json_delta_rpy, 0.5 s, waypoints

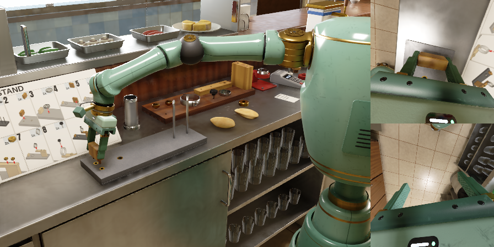R 335 -339 1183, 0 0 -100, 22 98 0, 110. L -206 804 980, -18 17 -97, 64 77 1, 57. Base. Camera -1147 356 1557, 89 16 -43, 18 -98 1

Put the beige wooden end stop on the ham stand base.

{"right": {"position": {"x": 0.1, "y": -0.1, "z": 0.0}}, "left": {"position": {"x": 1.6, "y": 0.9, "z": -3.8}, "rotation": {"roll": 0.1, "pitch": 0.0, "yaw": -0.2}, "grip": 0.40}, "base": {"forward": 0.1, "left": 0.0, "turn_left": 0.0}}
